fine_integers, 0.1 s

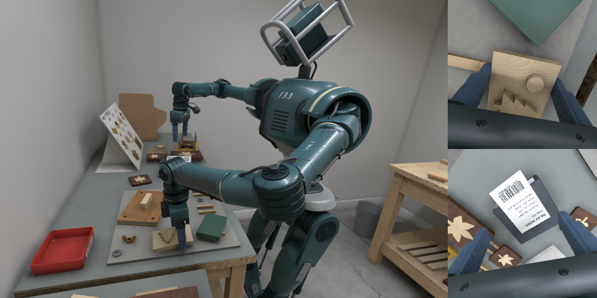R 399 -331 190, -1 -1 -100, 51 86 -1, 90. L 445 146 29, -10 -1 -99, -1 100 -1, 76. Base. Camera 515 732 498, -28 -91 -32, -96 27 7
39851,-33090,19034,-8339,-30265,202,8952,44466,14560,2929,88,-30369,178,7559,0,0,0

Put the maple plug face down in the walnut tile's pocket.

39850,-33091,19033,-8339,-30264,202,8952,44464,14558,3128,85,-30377,178,6524,-16,-23,0
